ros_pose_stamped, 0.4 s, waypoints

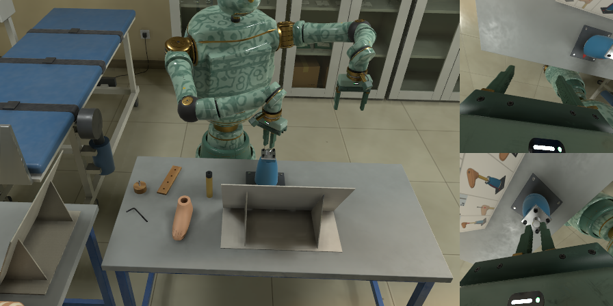R 489 -35 941, -1 1 -100, -89 -45 0, 16. L 541 261 1063, 1 0 -100, -43 -90 0, 85. Base. Camera 1544 -666 1868, -71 32 -62, 40 92 1
right_pose: {position: {x: 0.4894, y: -0.0351, z: 0.9406}, orientation: {x: -0.852, y: 0.524, z: 0.004, w: 0.001}}
right_gripper: {position: 0.0164}
left_pose: {position: {x: 0.5409, y: 0.2608, z: 1.0627}, orientation: {x: -0.976, y: 0.219, z: -0.004, w: 0.001}}
left_gripper: {position: 0.0849}
base: {forward: 0.0000, left: 0.0000, turn_left: 0.000}

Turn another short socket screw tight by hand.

right_pose: {position: {x: 0.5000, y: -0.0307, z: 0.9370}, orientation: {x: -0.992, y: 0.130, z: 0.002, w: 0.000}}
left_pose: {position: {x: 0.5411, y: 0.2606, z: 1.0627}, orientation: {x: -0.977, y: 0.214, z: -0.003, w: -0.001}}
base: {forward: -0.0001, left: -0.0006, turn_left: 0.000}
